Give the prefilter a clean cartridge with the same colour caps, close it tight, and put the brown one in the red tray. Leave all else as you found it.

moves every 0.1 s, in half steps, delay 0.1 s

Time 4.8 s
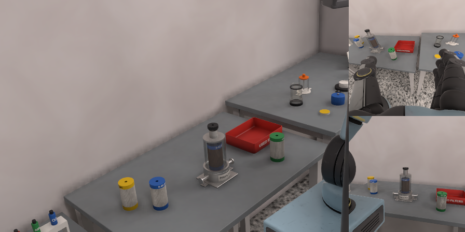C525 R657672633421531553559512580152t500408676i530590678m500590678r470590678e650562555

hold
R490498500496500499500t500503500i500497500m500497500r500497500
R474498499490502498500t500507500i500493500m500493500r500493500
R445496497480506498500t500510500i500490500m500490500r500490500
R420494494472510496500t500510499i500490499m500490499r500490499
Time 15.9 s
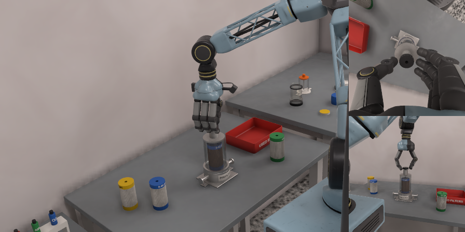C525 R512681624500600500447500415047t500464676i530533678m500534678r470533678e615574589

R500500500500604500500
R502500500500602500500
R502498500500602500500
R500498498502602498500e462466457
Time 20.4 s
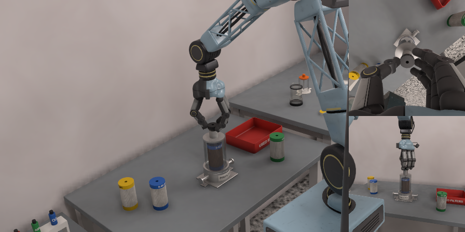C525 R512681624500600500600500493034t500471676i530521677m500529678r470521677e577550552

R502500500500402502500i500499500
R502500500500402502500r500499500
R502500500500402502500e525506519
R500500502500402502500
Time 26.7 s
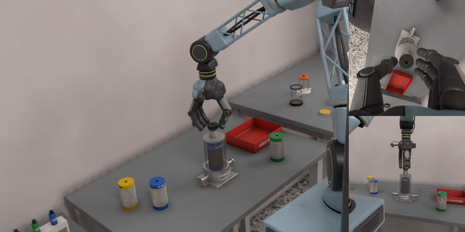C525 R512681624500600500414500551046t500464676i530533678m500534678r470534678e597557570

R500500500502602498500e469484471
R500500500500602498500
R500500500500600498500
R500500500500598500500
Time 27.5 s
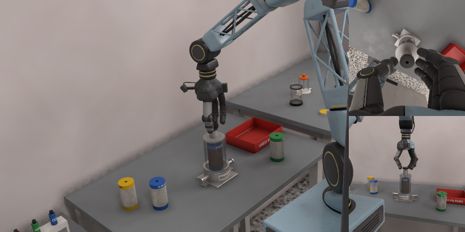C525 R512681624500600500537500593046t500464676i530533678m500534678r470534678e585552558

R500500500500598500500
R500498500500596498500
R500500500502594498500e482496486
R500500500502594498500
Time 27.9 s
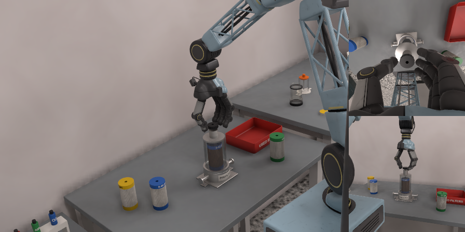C525 R512681624500600500587500549046t500464676i530533678m500534678r470534678e581551555

R500500500502594498500
R500500500500594498500
R498500500500594500500
R500500500500588500500e488498489
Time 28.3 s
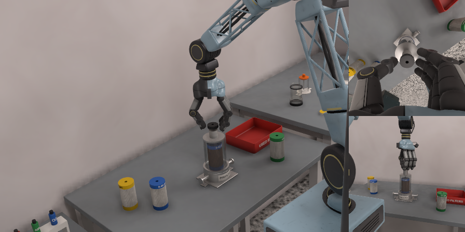C525 R512681624500600500599500486046t500464676i530533678m500534678r470534678e577550552

R500498500502558500500
R500500500500524498500
hold
hold
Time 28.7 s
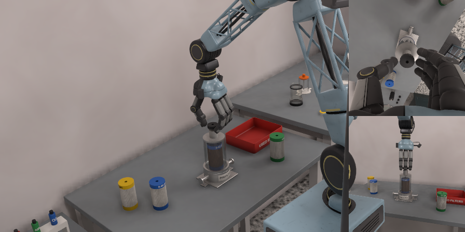C525 R512681624500600500584500446046t500464676i530533678m500534678r470534678e575550550

hold
Rt500503500i500497500m500497500r500497500
R500500500500498500500t500507500i500493500m500493500r500493500
Rt500510500i500490500m500490500r500490500
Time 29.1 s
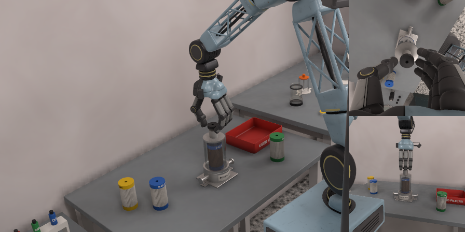C525 R512681624500600500584500446044t500465676i530532678m500532678r470532678e575550551

Rt500501500i500499500m500499500r500499500
R500498500500498500500t500503499i500500499m500499499r500500499
R500498500500496500500t500506498i500499499m500497499r500500499
R500498500500490500500t500509497i500497499m500495498r500497499
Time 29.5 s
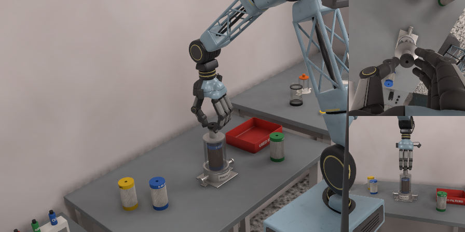C525 R512681624500600500585499448036t500469676i530527678m500529678r470528677e575550551

R502498500500480500500m500495499
R502498500500452502500t500508498i500497500m500493499r500497500
R502498500500426502500
R502498500500408502500t500508498i500498500r500498500e521502515
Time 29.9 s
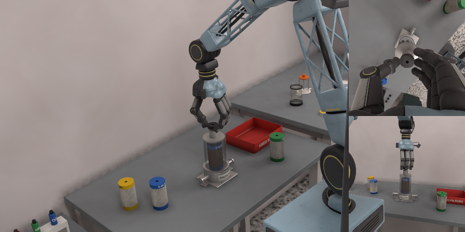C525 R512681624500600500595500468034t500471675i530524677m500529678r470525677e576550551

R502500500500404502500t500509498i500498500m500492498r500498500
R502500500500402502500
R500500500500402502500
R500500500500402502500r500499500
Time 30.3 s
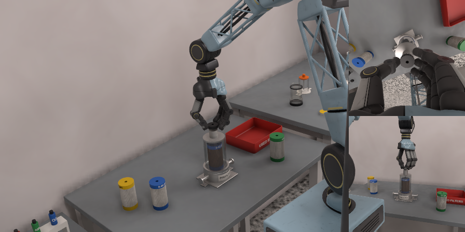C525 R512681623500600500594500534034t500472676i530522677m500529678r470523677e579550554

R502500502498402502500i500499500m500491498r500499500e525506519
R500500502498402500500
R500500502500404502500
R500500502500404502500e527506520
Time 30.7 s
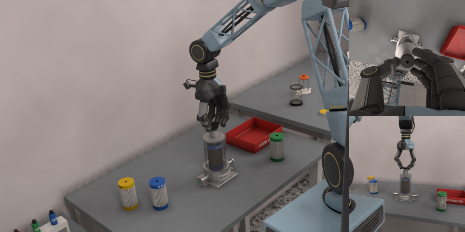C525 R512681623501600500552500585034t500472676i530521677m500529678r470522677e583551557

R500500502500402502500
R500500502498402502500
R498498500498402502500e529512526
R500500502498402500500t500510497i500499500m500491498r500499500
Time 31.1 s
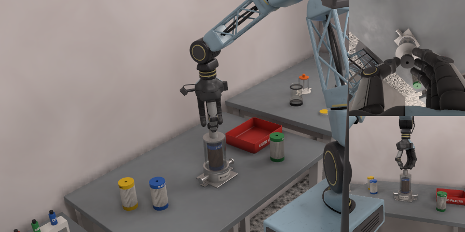C525 R512681623500600500487500599033t500472676i530521677m500528678r470522677e588552561

R502500502500400502500
R500500502500398502500e535516530
R500500502500398502500
R500500502498398500500
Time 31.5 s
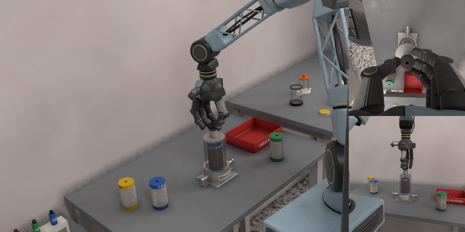C525 R512681623500600500426499568032t500472676i530520677m500527678r470521677e594555566

R500500502498398500500e537524540
R498500502498396500500
R498500502500394502500
R498500502500392502500e542536545
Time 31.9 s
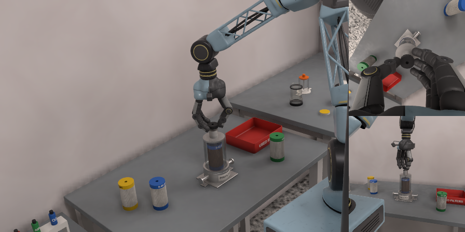C525 R512681624500600500400500502031t500472676i530520677m500527678r470521677e602560573

R498500502500392502500
R496502501498394500500e542546554
R496500499498394500500i500499500m500491498r500499500
R496502499498396500500
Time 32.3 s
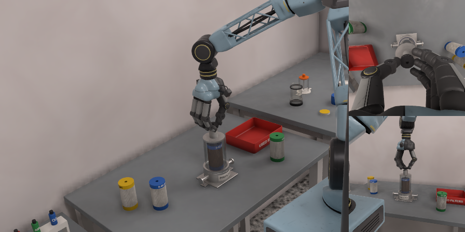C525 R512681624500600500425500434031t500472676i530520677m500527678r470521677e610567582

R496502499500396502500e535550548
R496502497500398502500
R496502497500398502500e531558549
R496502497498398500500
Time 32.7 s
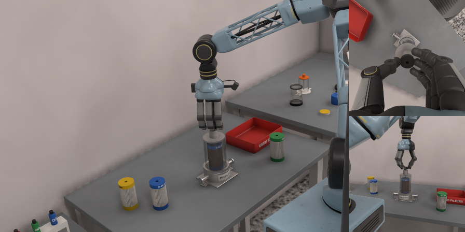C525 R512681624500600500486500401031t500473675i530519677m500527679r470520677e618577592

R496502497498398500500
R496502497500398500500e520558543
R497502495500400500500
R497502495500402500500
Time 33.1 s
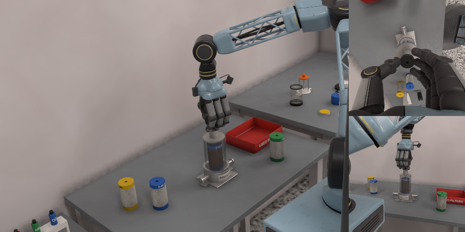C525 R512681624500600500554500416031t500473675i530519677m500528679r470520677e623588600

R497502495498402500500e513560535
R499502496498402500500
R498502498498426500500
R499502496500462500500
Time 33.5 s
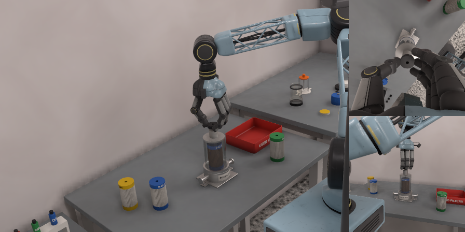C525 R512680624500600500595500468031t500473675i530519677m500528679r470520677e626599607

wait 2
Rt500508498
Rt500504499m500495499
Rt500499500m500499500
R498500498500502500500i500501500m500501500r500501500
R500500498500510500500t500499500
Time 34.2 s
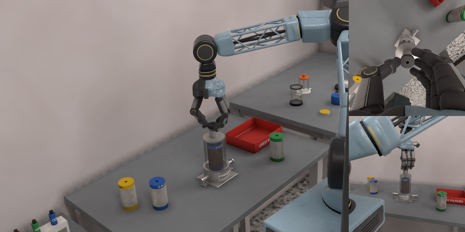C525 R512680624500600500597500477033t500472676i530519677m500529679r470520677e626601609

R500500498500538500500t500499500i500502500m500501500r500502500e498484491
R500500498500572500500t500498500i500503500m500501500r500503500
R500498500500592500500t500495499i500507500m500505499r500507500
R500498500500598500500t500491500i500511501m500507499r500511501e486446467
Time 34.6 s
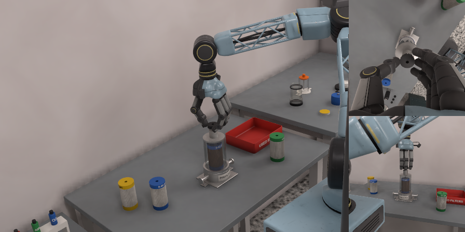C525 R512681624500600500584500446037t500470676i530522677m500531679r470522677e625598607

R500498500500598500500t500491500i500510501m500505499
R500500500500598498500t500496501m500501500r500506501
R500498500500598498500t500500501m500498500e479446463
R500498500502598500500t500502500i500502500r500502500
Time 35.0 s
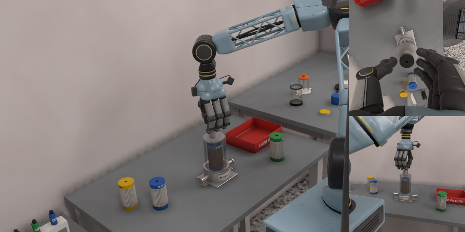C525 R512680623500600500531500405050t500462676i530532678m500535678r470532678e622586599

R502500502502600500500
R502498500500602500500e470448455
R500498498500602500500
R500498500500602500500e468454457
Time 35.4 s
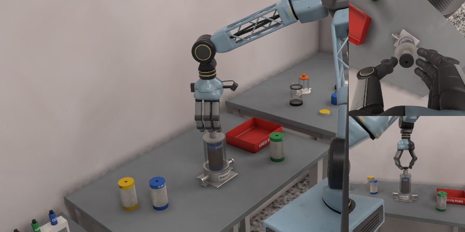C525 R512680624500600500462500407046t500464676i530534678m500534678r470534678e616576591

R500498500500604498500
R500500500500606498500
R500500500500608498500e461458453
R500498498502608500500
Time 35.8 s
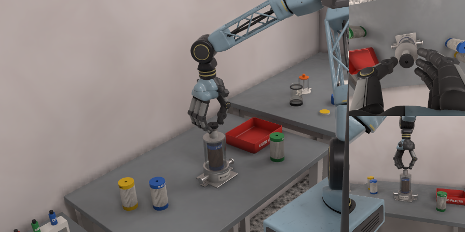C525 R512681624500600500410500456046t500464676i530534678m500534678r470534678e609566581

R500498500502606500500
R500498500500602498500e463470460
R500500500500602498500
R502502502500602498500
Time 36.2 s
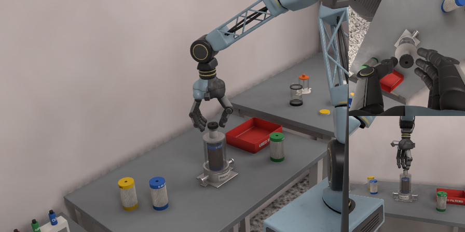C525 R512680624500600500404500528046t500464676i530534678m500534678r470534678e601559572

R500500498502602500500e468480467
R500498498502602500500
R502500500500602500500
R500498500500600498500
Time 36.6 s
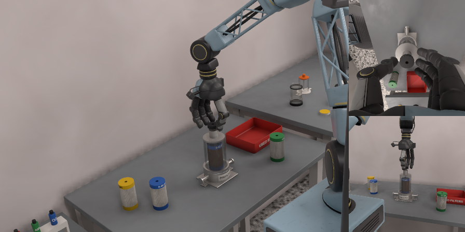C525 R512680624500600500446500584046t500464676i530534678m500534678r470534678e594555566

R498500500500598498500e472490476
R500498500502598498500
R502500500502598498500
R500498500502598498500e477492481
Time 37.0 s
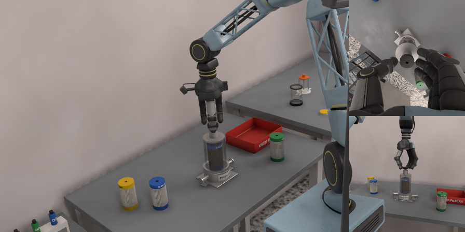C525 R512680624500600500512500599046t500464676i530534678m500534678r470534678e588553561

R498500498500598500500
R500500500500598500500
R500500500500598498500
R498500500502596498500
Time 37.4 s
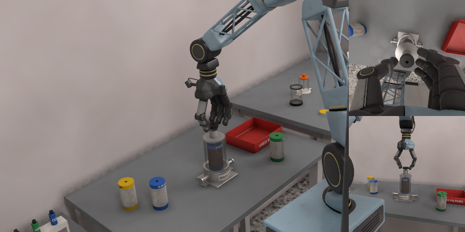C525 R512680624500600500572500569046t500464676i530534678m500534678r470534678e583551557

R500500500502594498500
R502500500502594498500e486496487
R500500500500594500500
R502500500500594500500
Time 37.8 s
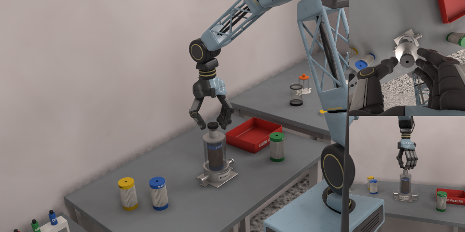C525 R512680624500600500600500510046t500464676i530534678m500534678r470534678e579550553

R500500500500594498500
R498498500500586498500
R500500500500554498500
hold
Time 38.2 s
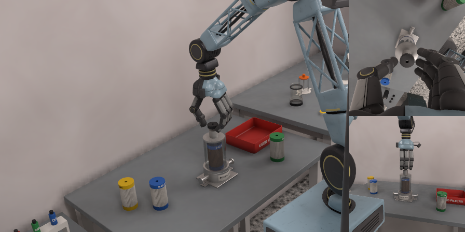C525 R512680624500600500587500450046t500464676i530534678m500534678r470534678e575550551

hold
hold
Rt500502500i500498500m500498500r500498500
Rt500505500i500495500m500495500r500495500
R500500500500498500500t500509500i500492500m500491500r500492500
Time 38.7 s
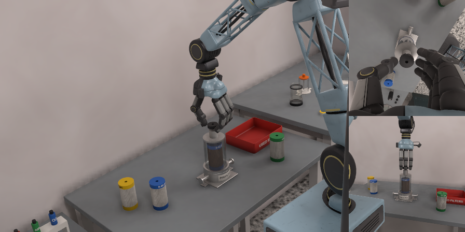C525 R512680624500600500585499448044t500465676i530533678m500533678r470533678e575550550

Rt500510500i500490500m500490500r500490500
Rt500502500i500499500m500499500r500499500
R500498500500496500500t500504498i500501499m500499498r500501499
R500500500500490500500t500508497i500500499m500496498r500500499
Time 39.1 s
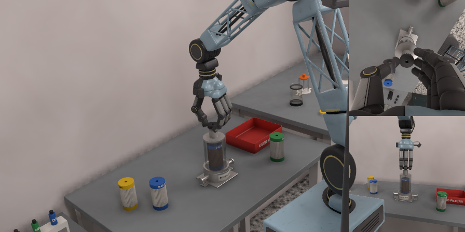C525 R512680624500600500586499449036t500469676i530526678m500529679r470526678e575550550

R500500500500480500500
R500498500500452502500t500509498i500497500m500494499r500497500
R502498500500426502500m500493499e520500510
R502498500500410502500i500498500r500498500
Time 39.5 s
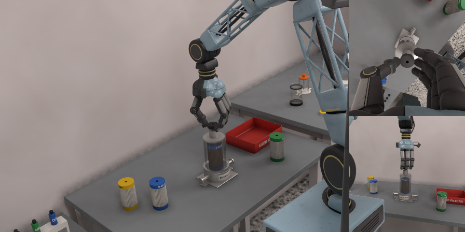C525 R512680624500600500595500470034t500472675i530525677m500529678r470525677e576550551

R502498500500404502500t500508498i500498500m500491499r500498500
R500500498500402502500t500509498i500498500r500498500
R500500498500402502500i500498500r500498500e523504517
R502500500500404500500t500509498i500498500m500491498r500498500
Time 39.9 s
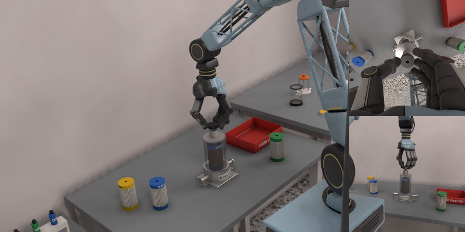C525 R512680624500600500594500535032t500473676i530522677m500528679r470522677e579550553

R502500500498404500500
R502500500498402502500i500498500
R502500500498402502500t500509497m500490497r500498499e526508522
R502500500500402502500
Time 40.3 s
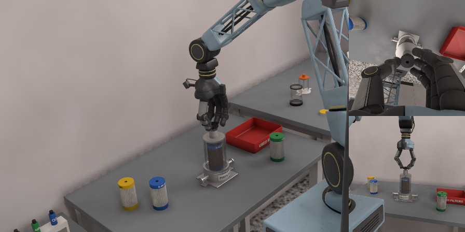C525 R512680624500600500551500586031t500473676i530520677m500528679r470521677e583551557

R500502502500404502500
R500500502500404502500
R500500502498404502500e527512526
R500500502498402500500
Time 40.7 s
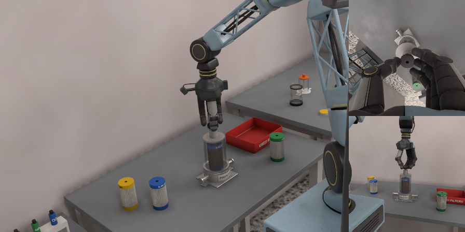C525 R512680623500600500486500599031t500473676i530520677m500528678r470520676e588552560

R500502502500400500500e532516531
R498500502500398502500
R498500502498398502500
R498502502498398502500
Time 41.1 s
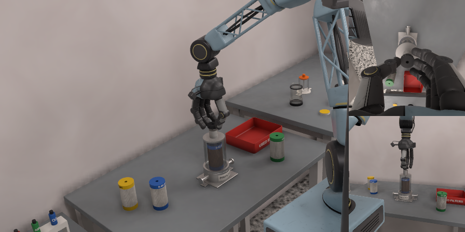C525 R512680624500600500426500567031t500473676i530520677m500527678r470520676e595555566

R498500500500396502500e537524538
R498500500500396502500
R498502502500394500500
R496500499500394500500e539536547
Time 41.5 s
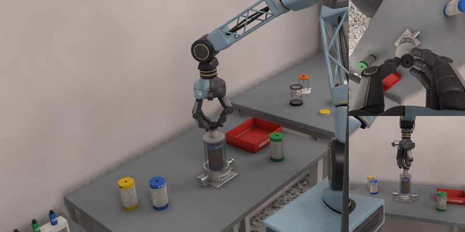C525 R512680624500600500400500502031t500473676i530520677m500527678r470520676e602559573

R496502499498394500500
R498502500498394502500t500510497m500491498
R496502499498394502500e539546551
R496502497498394502500
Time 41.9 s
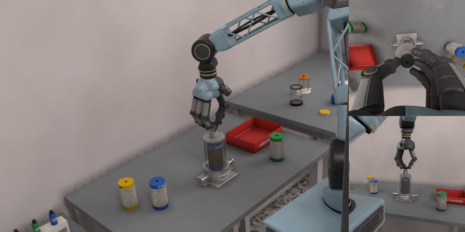C525 R512680624500600500425500434031t500473676i530520677m500527678r470520676e610567582

R496502497498394500500e534554552
R496502497500396500500
R496502497500396500500
R496502497500398502500e527558546
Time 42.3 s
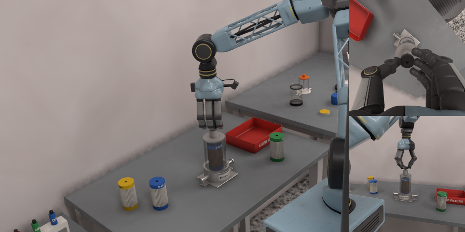C525 R512680624500600500488500401031t500473676i530520677m500527678r470520676e617577592

R496502497498398500500
R498502498498400500500
R497502495498400500500e518560542
R499502496500402502500
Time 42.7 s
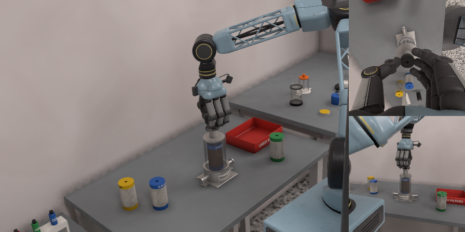C525 R512680624500600500555500417031t500473676i530520677m500528679r470520676e622587600

R498504498500402502500
R499502496500404500500e509556535
R498498498498430498500
R498492498498466500500
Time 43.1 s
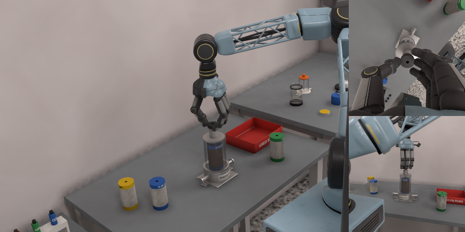C525 R512680624500600500595500469031t500473675i530520677m500528679r470520676e626599607

R498490498
hold
Rt500508498m500488497
hold
